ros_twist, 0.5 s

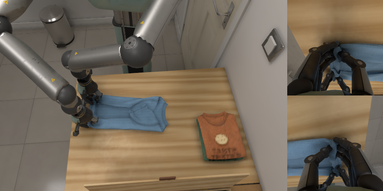R 504 -111 22, -7 -1 -100, 9 -100 1, 8, tips 0 -16 146, 23 4 148, 0 10 147, -23 5 148. L 380 -124 22, 8 1 -100, -8 100 0, 8, tips 0 16 146, 23 -4 147, 0 -10 147, -23 -3 147. Base. Camera 791 221 925, -46 -9 -88, -16 99 -2

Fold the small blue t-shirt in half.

right_twist: {linear: {x: 0.000, y: -0.002, z: -0.001}, angular: {x: 0.00, y: 0.00, z: 0.00}}
right_gripper: {position: 0.000}
right_thumb: {thumb_x: 0.000, thumb_y: 0.013, thumb_z: -0.005}
right_index: {index_x: 0.000, index_y: -0.006, index_z: -0.002}
right_middle: {middle_x: 0.000, middle_y: -0.005, middle_z: -0.003}
right_ring: {ring_x: 0.000, ring_y: -0.007, ring_z: -0.004}
left_twist: {linear: {x: -0.001, y: 0.001, z: -0.001}, angular: {x: 0.00, y: 0.00, z: 0.00}}
left_gripper: {position: 0.000}
left_thumb: {thumb_x: 0.000, thumb_y: -0.017, thumb_z: -0.007}
left_index: {index_x: 0.000, index_y: -0.001, index_z: -0.002}
left_middle: {middle_x: 0.000, middle_y: 0.010, middle_z: -0.003}
left_ring: {ring_x: 0.000, ring_y: 0.007, ring_z: -0.004}
cmd_vel: {linear: {x: 0.000, y: 0.000}, angular: {z: 0.000}}
